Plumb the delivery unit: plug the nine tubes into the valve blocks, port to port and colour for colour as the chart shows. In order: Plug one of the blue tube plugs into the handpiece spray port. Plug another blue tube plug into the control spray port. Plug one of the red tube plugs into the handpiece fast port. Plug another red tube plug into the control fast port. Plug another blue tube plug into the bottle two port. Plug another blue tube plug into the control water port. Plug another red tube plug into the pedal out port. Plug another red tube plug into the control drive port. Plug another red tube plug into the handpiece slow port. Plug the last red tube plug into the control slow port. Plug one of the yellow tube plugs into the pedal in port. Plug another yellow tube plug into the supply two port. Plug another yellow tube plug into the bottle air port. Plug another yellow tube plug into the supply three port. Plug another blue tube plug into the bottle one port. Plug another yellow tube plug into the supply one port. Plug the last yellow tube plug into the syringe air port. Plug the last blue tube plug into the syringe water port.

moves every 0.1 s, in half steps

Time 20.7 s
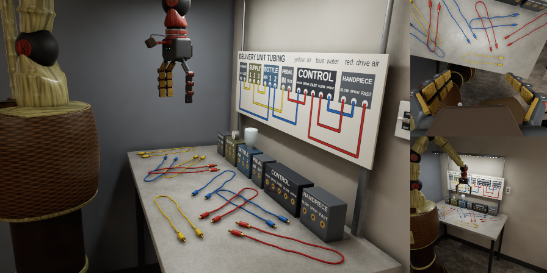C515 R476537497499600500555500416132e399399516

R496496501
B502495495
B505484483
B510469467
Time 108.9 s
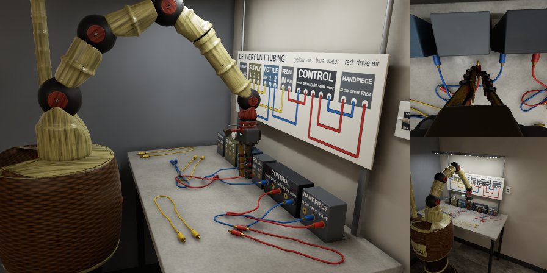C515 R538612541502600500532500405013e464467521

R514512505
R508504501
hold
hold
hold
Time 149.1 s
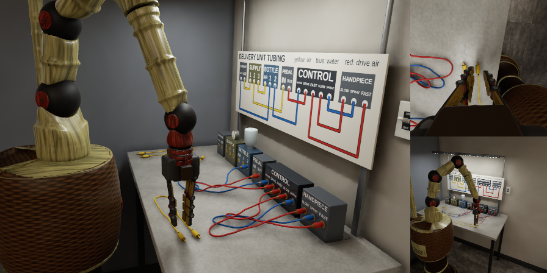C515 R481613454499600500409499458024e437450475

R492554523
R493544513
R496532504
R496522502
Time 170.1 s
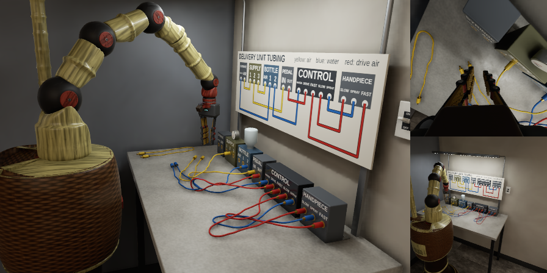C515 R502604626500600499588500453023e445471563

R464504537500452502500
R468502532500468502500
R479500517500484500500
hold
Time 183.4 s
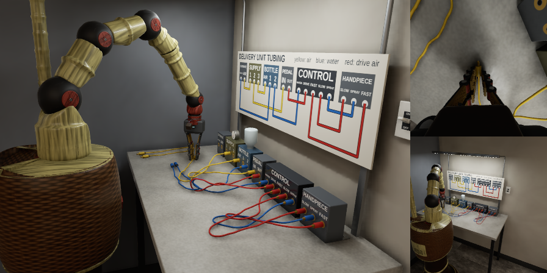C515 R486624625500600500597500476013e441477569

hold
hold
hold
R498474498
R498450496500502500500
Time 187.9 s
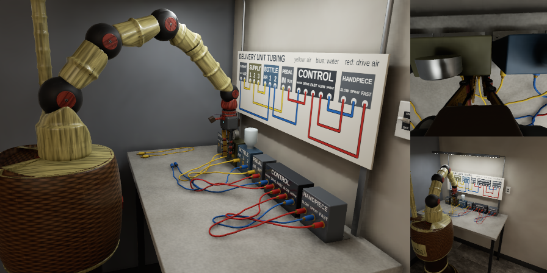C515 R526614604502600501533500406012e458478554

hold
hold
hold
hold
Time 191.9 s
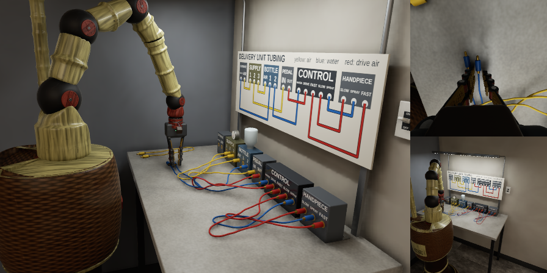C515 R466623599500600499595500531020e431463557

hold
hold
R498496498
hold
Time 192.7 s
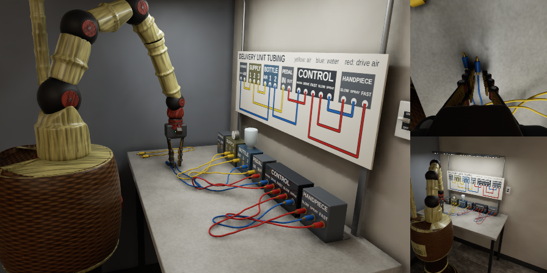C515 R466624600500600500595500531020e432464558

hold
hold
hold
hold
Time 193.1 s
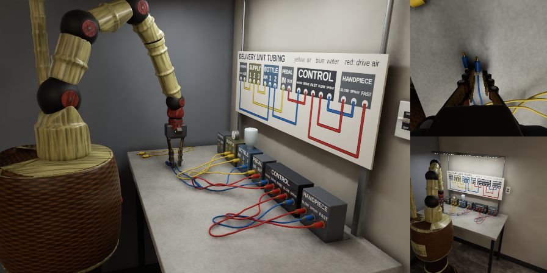C515 R466624600500600500595500531020e432464558

R496498502
R492500507502498500500
R491500509
R493500509
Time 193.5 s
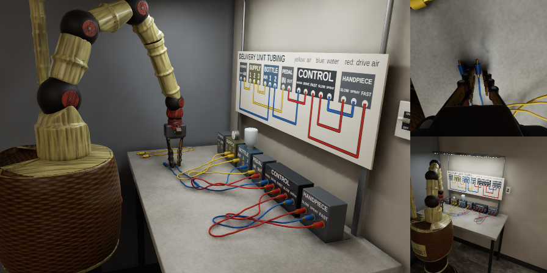C515 R465624602500600500595500532020e431465558

hold
hold
hold
R498496498500500500480
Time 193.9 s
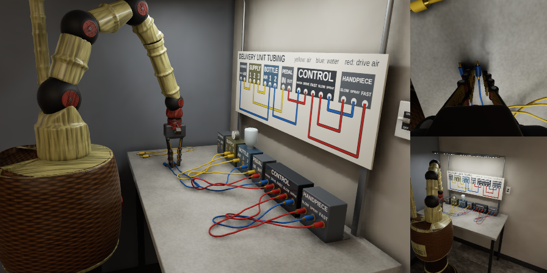C515 R465624602500600500595500532020e431465559

R498496498
hold
hold
hold
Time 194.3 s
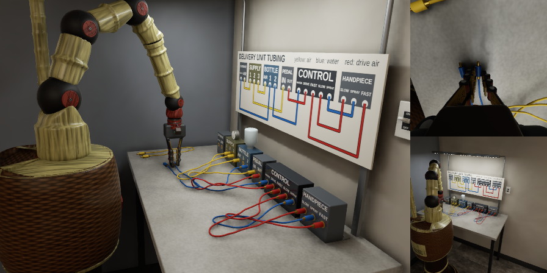C515 R465624602500600500595500532014e431465559

hold
hold
hold
hold
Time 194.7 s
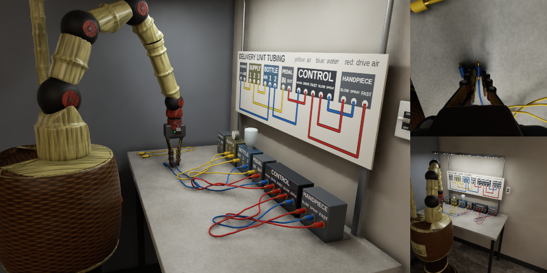C515 R465624602500600500595500532013e431465559

hold
hold
hold
R500476496
R500454496500502500500
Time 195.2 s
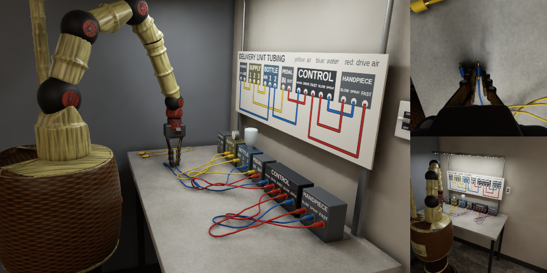C515 R465623602500600500595500532012e430464558

R500426498500510502500
R504412496498522506500
R525412484499536510500
R548428469497548512500
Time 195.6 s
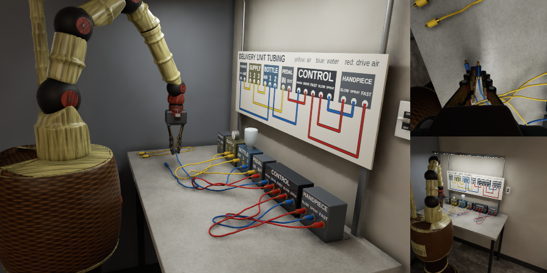C515 R467607601497600500598503518012e427455550

R571454455499558514500
R585478448501564516500
R590490446503568516500
R592492446503572516500
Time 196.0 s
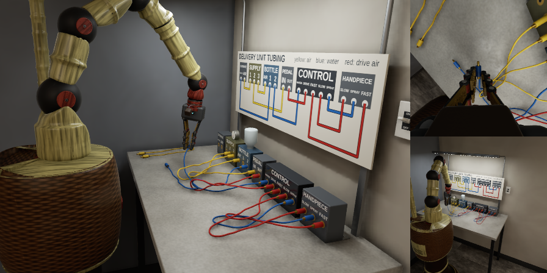C515 R484601592486599505595515473012e437455542

R590492446507574514500
R588492446509572513500
R588492444511568511500
R590494446511566509500
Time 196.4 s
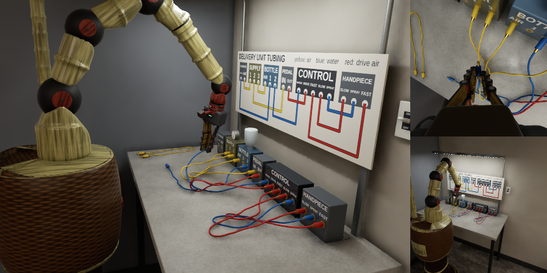C515 R503600581481596520566527430012e449458533

R593506452510560505500
R588520462508550503500
R569538479506536502500
R550548497506524500500
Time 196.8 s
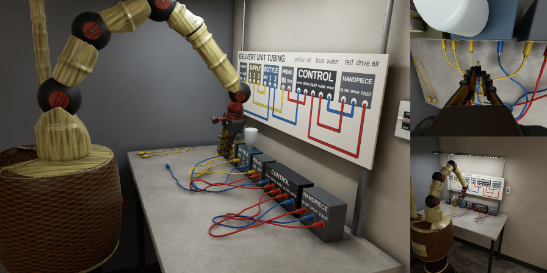C515 R522604573487594532535534413012e460465526

R532546506504512500500
R521536507
R517524507
R512514505
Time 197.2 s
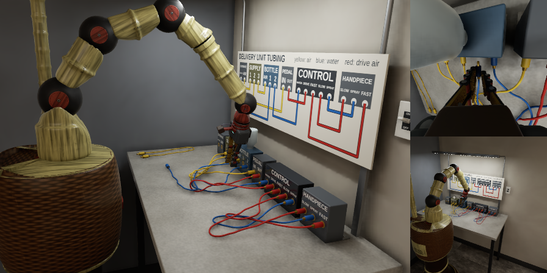C515 R528613574488593534530536411012e466472527

R508504501500500498500
hold
R498496498
hold
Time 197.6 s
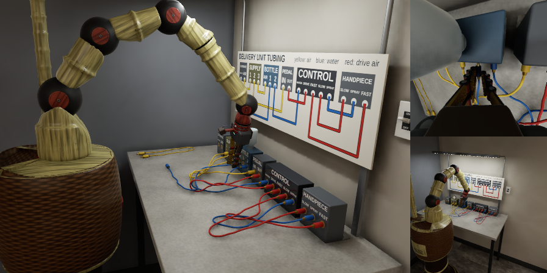C515 R529614575489593534530535411012e466473528

hold
hold
R498498502
R498498506500498498500
R502496506
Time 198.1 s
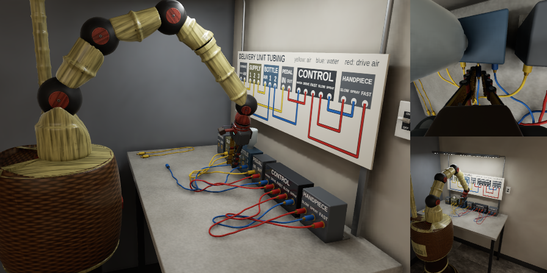C515 R529614576489594533531535412012e466474528

R508494503
R514494501
R516494503
R516494503
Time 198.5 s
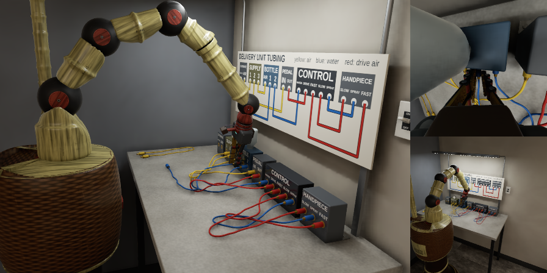C515 R531614577489594533531535412012e467475529

R516496505
R521494507
R525494508
R522494506
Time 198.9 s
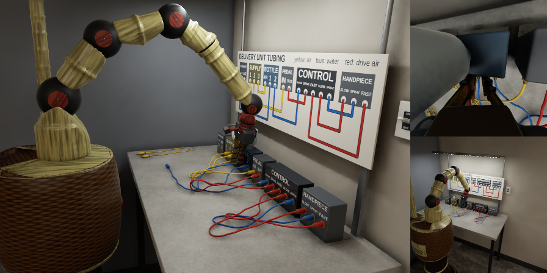C515 R534614578488594533531535411012e469477529

R516494505
R504494500502502496500
R494496496
R492496497
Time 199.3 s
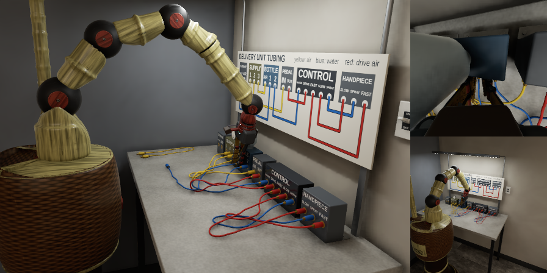C515 R534614578489594533531535412012e469477529

hold
hold
hold
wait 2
R496494496500500500511
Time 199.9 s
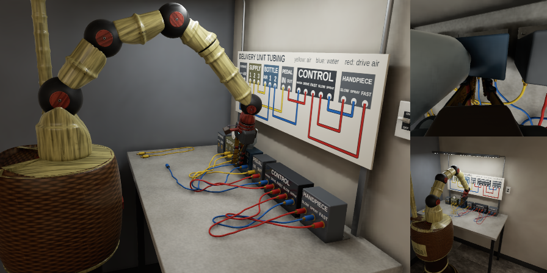C515 R534614578490594533531535411012e468476529

R498494498
hold
R498492496
R495476488
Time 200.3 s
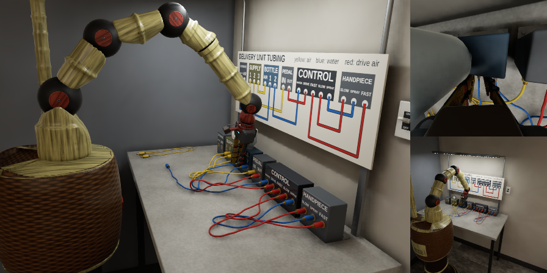C515 R534613578490594533531535411024e468476529

R491460481
R476448476
R456450479500496500500
R432462501498478500500
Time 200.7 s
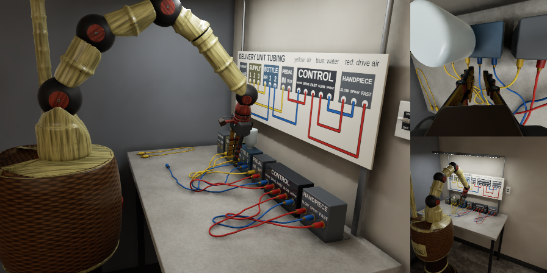C515 R527604574489594533533535412023e462468526

R414476528496460500500
R403488549494442498500
R402492557494432496500
R402492557494426496500
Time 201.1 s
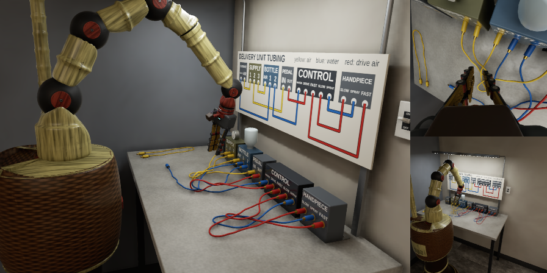C515 R507601584479595522568530433024e454463533

R405490553494422494500
R409492548496418494500
R415492548496418494500
R421492546497420492500
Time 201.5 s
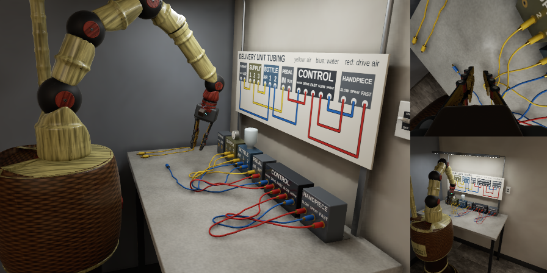C515 R489600595476597504595524482023e445461543

R423492543499422492500
R425494541502422494500
R425496541502420494500
R427496541503420492500
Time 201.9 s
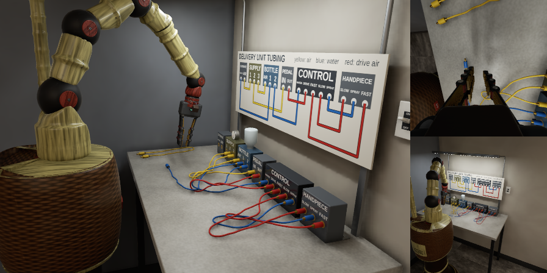C515 R473600604483598493590518539024e435459552

R425498543504422494500
R425498543506422494500
R425500543508420495500
R425500543508420495500
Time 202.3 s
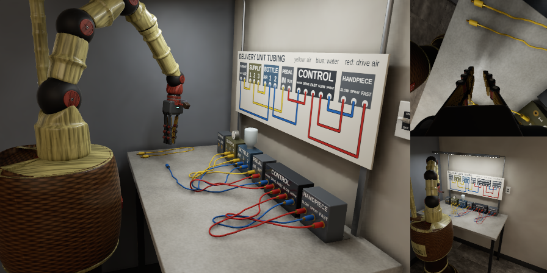C515 R457600614493599489554513584023e423457557

R423500545508422497500
R417502548510422497500
R415504550510422499500
R411506552510422501500
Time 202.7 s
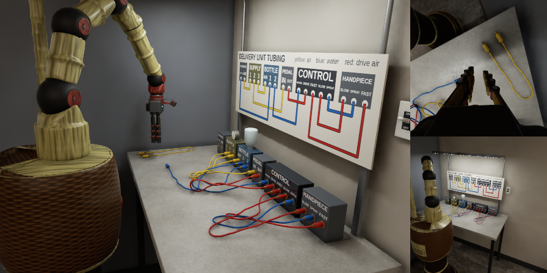C515 R440602624500600493499507600023e412456561

R408508554508424501500
R406510555508432503500
R409510552508442503500
R425508543506458504500
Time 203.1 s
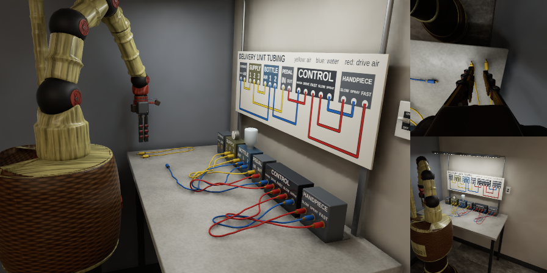C515 R421604636501600499452502588023e403458567

R442506532504474504500
R469502516502488502500
hold
R500496498
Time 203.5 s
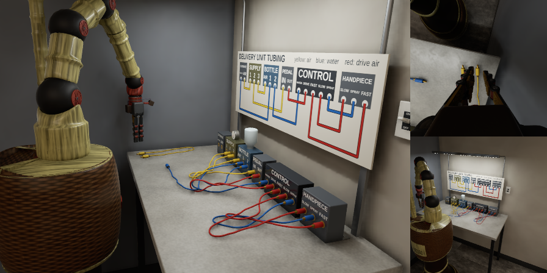C515 R415605639501600499445501584024e400459569

hold
hold
hold
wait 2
R510510501
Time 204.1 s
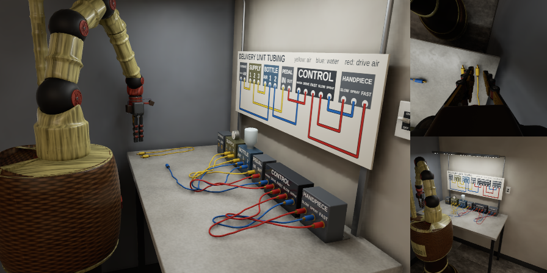C515 R415606640500600500445501584024e400459569

R521528507500502502500
R529548510
R531556512502504500500
R521552507
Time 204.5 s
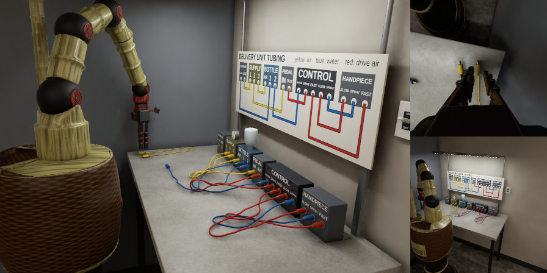C515 R421617642499600499447500585024e404466575

R510542501
R502530498
R500522498
R498510498
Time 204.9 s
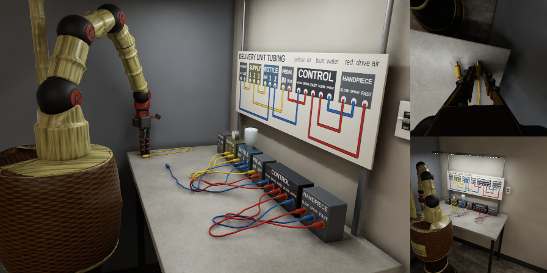C515 R422624643500600500447500585024e406471579

hold
hold
R500496498500500500476
hold
hold
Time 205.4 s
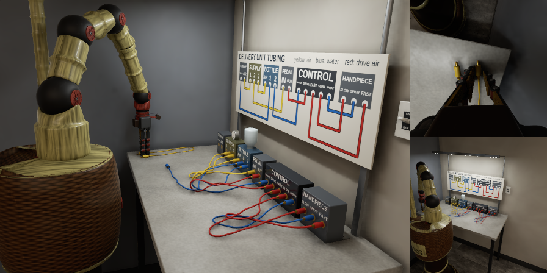C515 R422624643500600500447500585024e406472579

hold
hold
hold
hold
